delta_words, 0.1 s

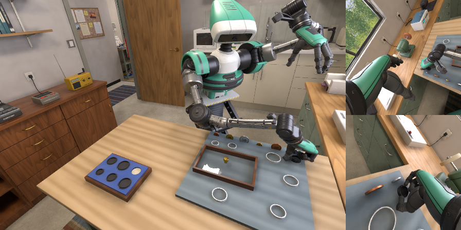R 464 551 526, 0 100 -1, 100 0 10, 20, tips 17 21 106, 17 69 107, 7 43 72, -10 41 65, -21 39 58. L 478 201 655, 0 100 0, -40 0 92, 96, tips 15 12 123, 21 -106 124, 4 -106 125, -13 -107 122, -28 -104 102. Base. Camera 564, -4 49 87, 100 8 0

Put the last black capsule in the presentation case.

R left 8 up 16 cw 2 close 15t501505499i501494499m500500497r500500497l500500498 L right 0 tipaway 0 B500500500
